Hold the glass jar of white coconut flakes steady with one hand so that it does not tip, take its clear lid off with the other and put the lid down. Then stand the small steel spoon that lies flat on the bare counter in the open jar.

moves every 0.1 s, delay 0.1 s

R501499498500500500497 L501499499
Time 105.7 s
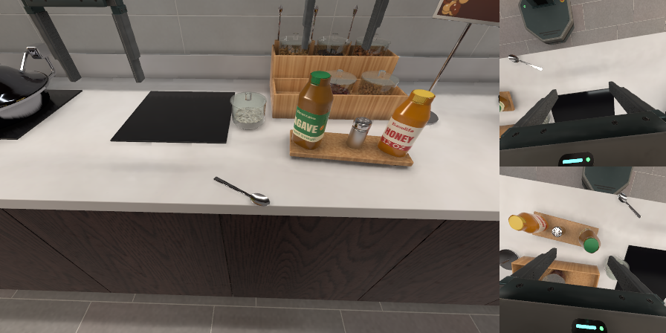C544 R547538388500600500400500503128e581489312 L422548365500600500400500503128e374496296

R498499500501501500500 L503501500499498500500
R494499502502502500497 L505503502497495500500
R490499505503503500500 L509508505494491500500
R488499506503503500493 L513512509491487500500
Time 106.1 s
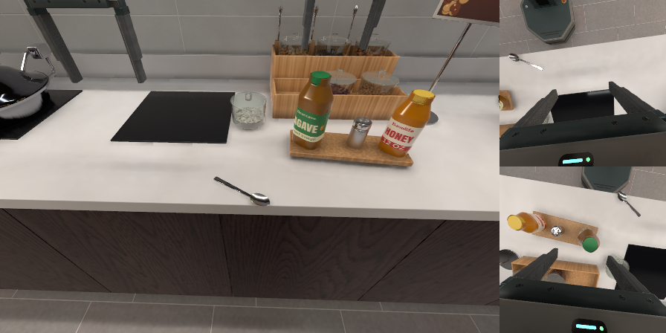C543 R545538389500600502400500505122e580489312 L423549366500600497400500498128e376496298

R485500507504504500500 L516516511488483499500
R481500510505505500494 L518517513487481498500
R477500511507507500500 L519518513487481497500
R475498512507507499493 L519517513487481497500
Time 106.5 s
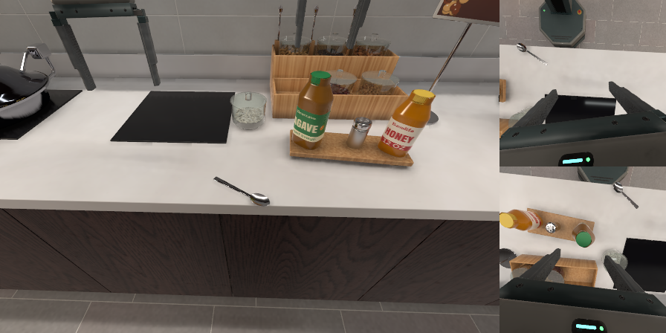C544 R539538392501600507401500511109e576489313 L429555370504598482403500477128e384499308

R473498513508508499500 L520517513487481496500
R473498514507508499492 L521517514487480495500e528519529
R472499514508508499500 L521517515488480494500
R472500514508508498493 L521517515488480494500
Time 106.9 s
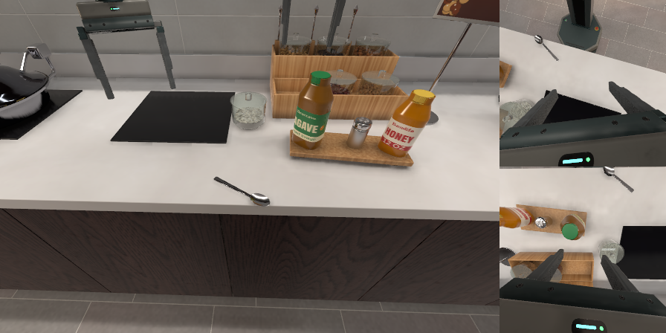C544 R529538397503599515402500520094e568489314 L436561375515594469411500455128e393505317

R472500514508508498500 L521517515489481493500
R472501514508508498493e466505505 L522517515489481492500
R473503514507508499500e466506505 L522517516490480491500
R474505514507508498494 L522516516490480491500
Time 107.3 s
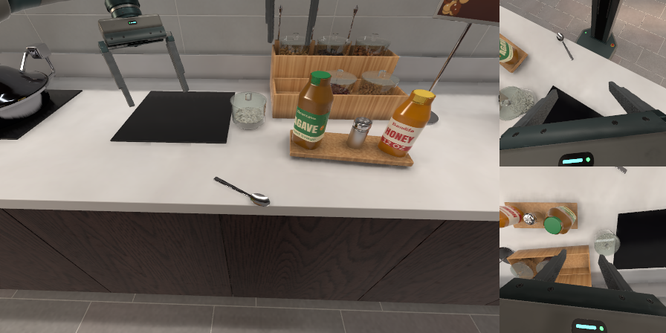C544 R519539403508597523404500529080e558489315 L443567381532587462423500436128e398513324

R475508513507507498500 L523516516490480490500
R476511512507507498495 L523516517491481490500
R478515511507506498500 L523516517492480489500
R480517511506506498495 L523515518493480489500
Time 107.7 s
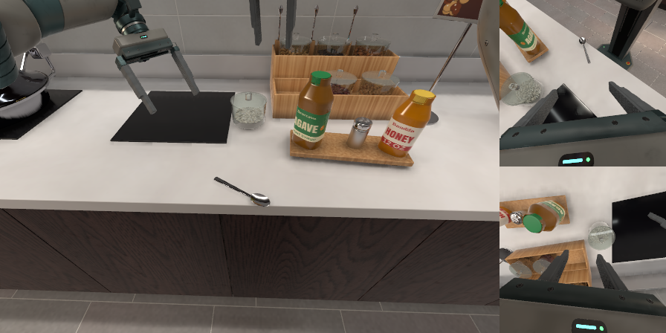C544 R511542407512595529407500537069e548491316 L450573387550578462440500420128e400523328

R481520510506506498500e479519511 L522515518493480488500
R482522509505506498497e482523513 L522515519494480487500
R483524508505505498500e484523513 L522515520494480487500
R485525507504504498496 L523515520495480487500
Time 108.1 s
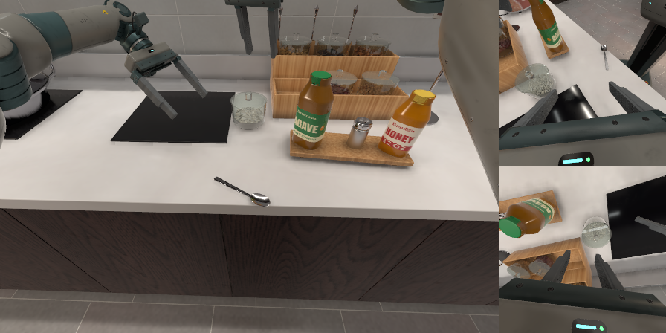C544 R504550411517593534410500544061e543497319 L457578394568567470460500408128e397531329

R486526506504504498500 L522515520496480487500
R488526506504504498500e486523510 L521514520497480486500e484522497
R488526505504504499500e487523511 L521514521498480486500
R489525505503503499495 L521514521498480486500
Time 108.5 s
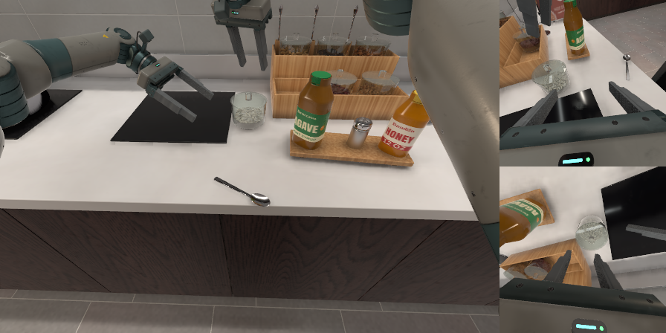C544 R499559414521590537412501548057e539502321 L465584402583554485483500402128e391538328

R491525504503503499500 L521514522499480486500
R492524504503503499500 L520514522500480486500
R493521502 L519514522501480486500
R495516502502502499500 L518514521502481487500
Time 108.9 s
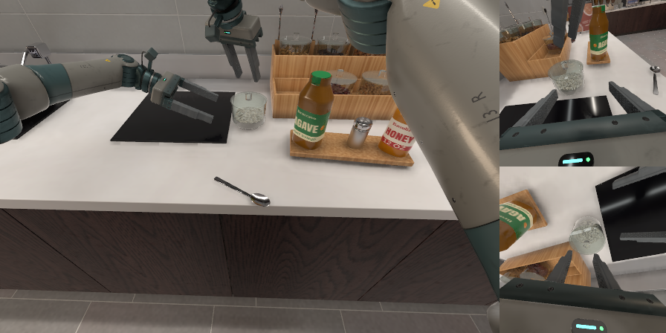C544 R496568416523589539414500551052e535507323 L471589410592539505506499400128e385546326

R497511501 L515511517502484489500
R497510501501501499497 L512507513502488491500
R498508500501501500497 L507504508502492494500
hold
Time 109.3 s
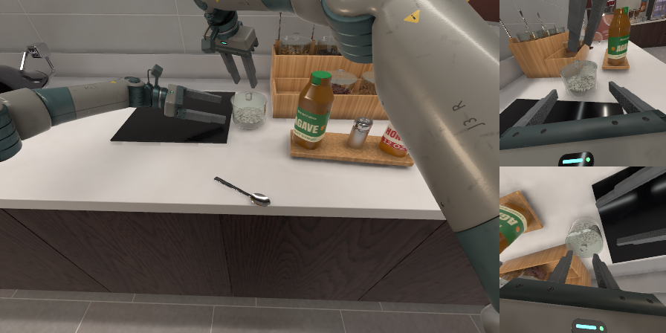C544 R494572417525588540415500552049e533510324 L475592415594528521522499402128e381554324

hold
hold
hold
hold
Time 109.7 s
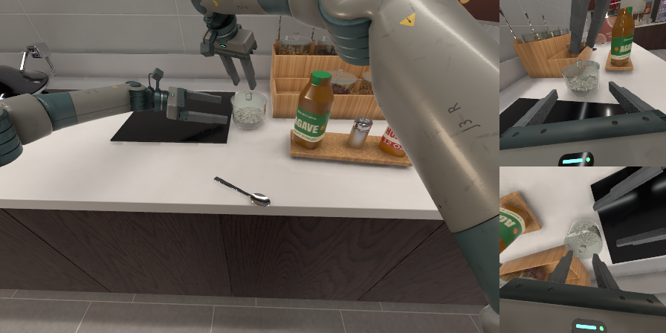C544 R494572417525588540415500553049e533510324 L476593416594527522523500403128e381555323

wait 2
L501498498
R502498497 L502497497
hold
R503498497
hold
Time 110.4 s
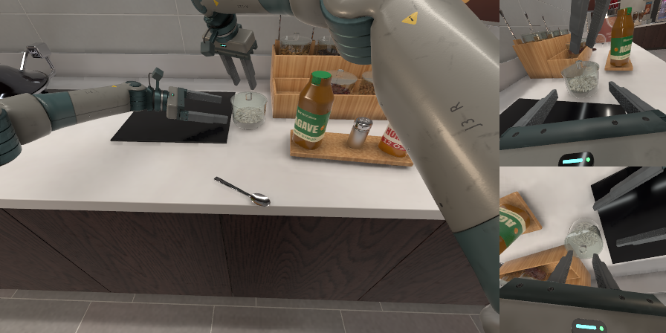C544 R494572416525588540415500553049e533509324 L476592415594527522523500403128e380554323

hold
R501499498
L502499499
L509501501
L518504503
R501499499 L530507506
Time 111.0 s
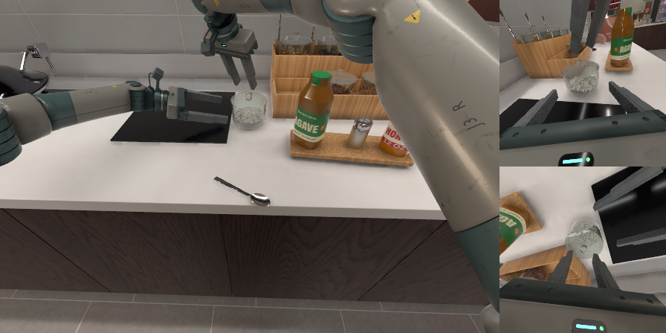C544 R494572416525588540415500553049e534509324 L477593416594527522523500403128e382555324

R501500499500500500496 L539510508
R503507503 L542511509e535508519
R506515506500500500496 L542511509e535507516
R508523510e501527512 L537509509e533508515
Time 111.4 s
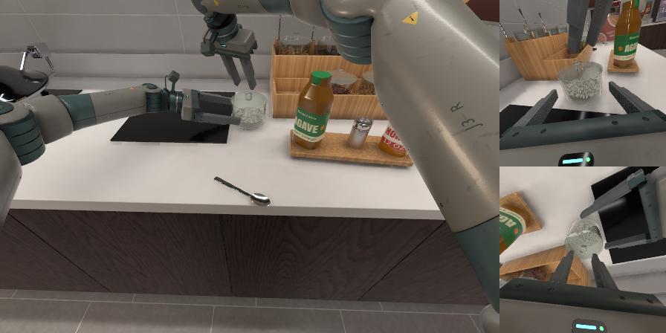C544 R494573417525588540415500553042e533511325 L489596419594527522522500403128e392557330

R509525512e503530514 L534508507
R508524510e502530512 L528507506
R507519508 L523505505
R505512504 L514503502
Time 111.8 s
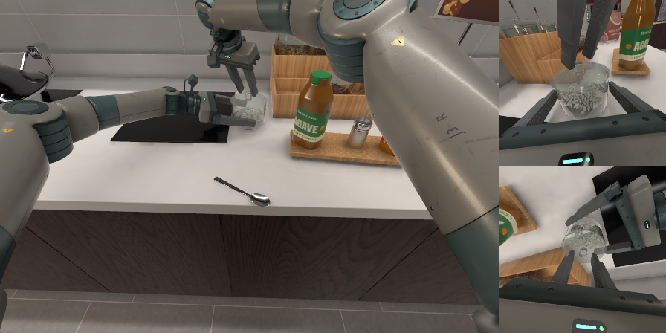C544 R497582421525588540415500553042e535519328 L500600422594527522523500403128e400560333

L508501500
hold
hold
hold
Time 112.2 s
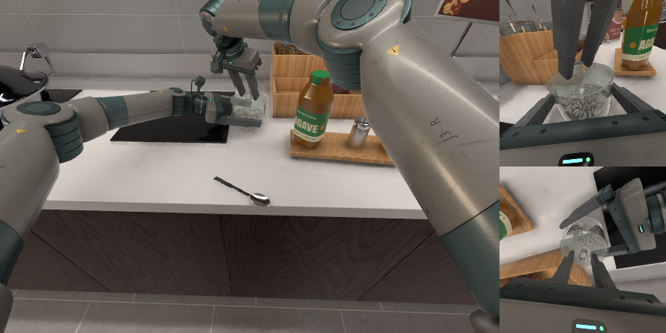C544 R497584422525588540415500553042e535520329 L503600422594527522523500403128e401560334

R501499499500500500460 L501498498500500500460
R501499499500500500460 L501498498500500500460
R501499498500500500463 L501498498500500500460
L500498499500500500490
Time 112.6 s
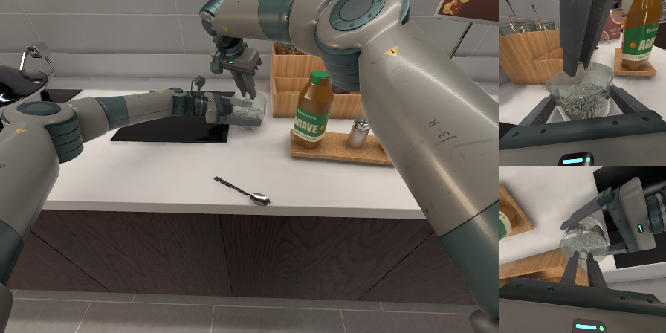C544 R497584422525588540415500553020e534520328 L503600422594527522523500403118e401560334

R502496498 L501498499500500500490
R502488498 L501498499500500501490
R503482492500502500500
R505479481500505500500
R509483465500510500500
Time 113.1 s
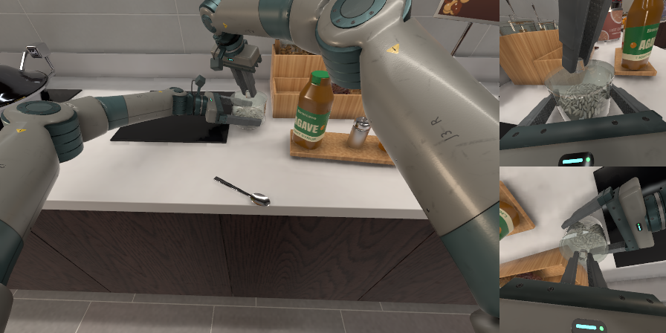C544 R498581421525588539416500554020e535517327 L503600422593528522523500403118e402560334

R513489451500514500500
R516496440500517500500
R517500435499519500500
R517507436499520500500
